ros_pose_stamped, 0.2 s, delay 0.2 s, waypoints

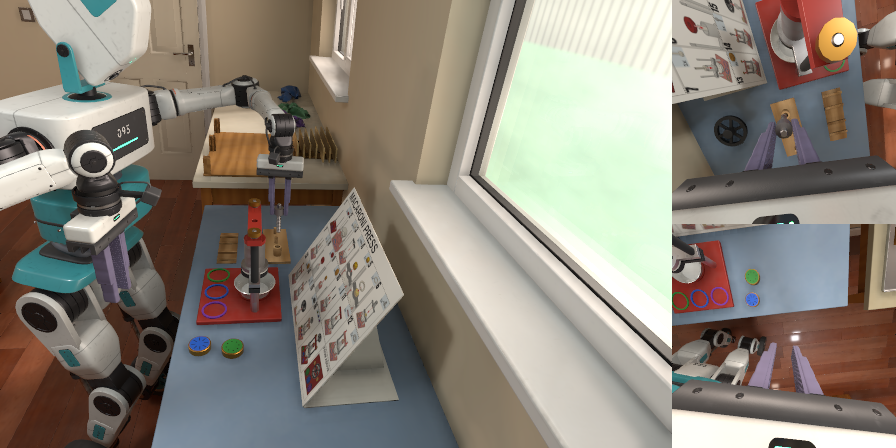R 340 -350 268, 0 0 -100, 8 -100 0, 29. L 480 197 181, 0 0 -100, -98 -22 0, 29. Base. Camera 798 -891 786, -11 86 -49, 98 18 9
right_pose: {position: {x: 0.3403, y: -0.3497, z: 0.2679}, orientation: {x: 0.999, y: 0.042, z: 0.000, w: 0.000}}
right_gripper: {position: 0.0286}
left_pose: {position: {x: 0.4798, y: 0.1969, z: 0.1806}, orientation: {x: 0.781, y: -0.625, z: -0.001, w: 0.002}}
left_gripper: {position: 0.0291}
base: {forward: 0.0000, left: 0.0000, turn_left: 0.000}

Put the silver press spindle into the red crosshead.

right_pose: {position: {x: 0.3395, y: -0.3497, z: 0.2681}, orientation: {x: 0.999, y: 0.043, z: 0.000, w: -0.002}}
left_pose: {position: {x: 0.5005, y: 0.1397, z: 0.2606}, orientation: {x: 0.941, y: -0.338, z: 0.000, w: 0.002}}
left_gripper: {position: 0.0005}
base: {forward: 0.0002, left: 0.0000, turn_left: 0.000}
